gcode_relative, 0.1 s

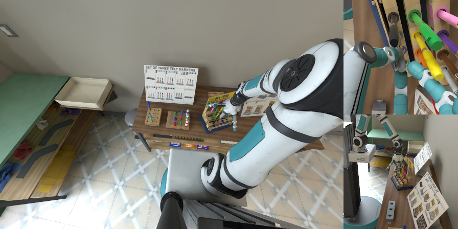R 442 -111 174, 5 4 -100, 71 -70 1, 19, tips 0 -17 147, 112 -37 130, 10 14 146, -10 14 146, -112 -36 130. Base. Camera 9 193 844, 51 5 -86, 10 -99 0

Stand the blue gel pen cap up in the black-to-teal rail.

G91 G1 X0.0 Y0.0 Z0.0 A0.0 B0.0 C0.0 S18.9
M100 (little) -1.1 -0.2 -1.2
